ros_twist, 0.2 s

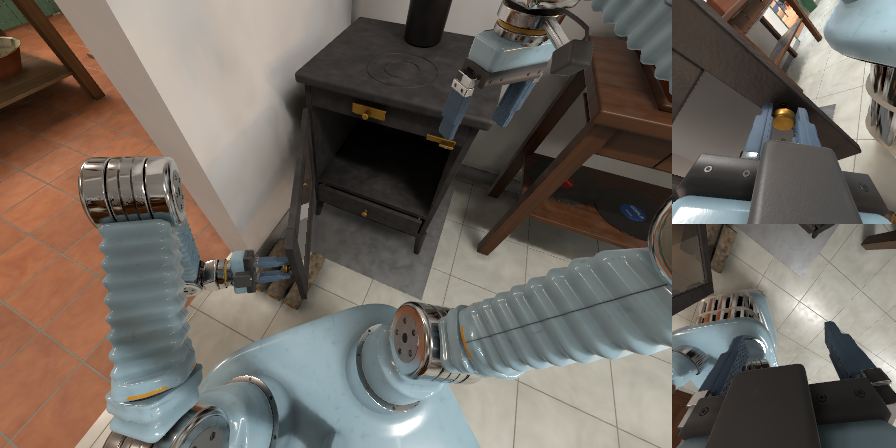R 317 -362 815, 0 0 -100, 0 -100 0, 94. L 345 6 466, -17 -98 -13, -53 20 -82, 27. Camera 40 -25 1068, 53 -19 -82, -33 -94 0

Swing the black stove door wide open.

right_twist: {linear: {x: 0.000, y: 0.000, z: 0.000}, angular: {x: 0.00, y: 0.00, z: 0.00}}
right_gripper: {position: 0.094}
left_twist: {linear: {x: 0.103, y: 0.208, z: 0.002}, angular: {x: 0.24, y: -0.12, z: -0.11}}
left_gripper: {position: 0.000}
